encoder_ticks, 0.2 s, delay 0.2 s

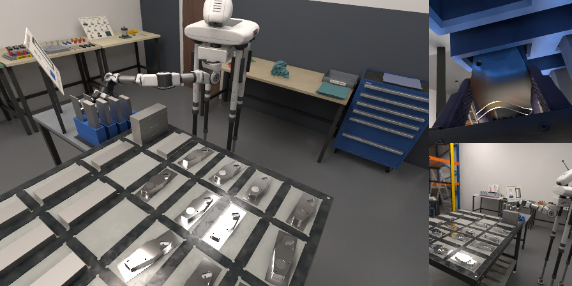R joints 26 97 103 67 124 74 94, 731 -585 87, 69 -19 -70, 26 97 0, 68. Torso joints 675. Base. Camera 1751 502 820, -78 -23 -58, -32 94 6
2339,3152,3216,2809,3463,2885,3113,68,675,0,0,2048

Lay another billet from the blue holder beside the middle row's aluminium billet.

2340,3152,3217,2809,3462,2886,3114,82,675,0,0,2048
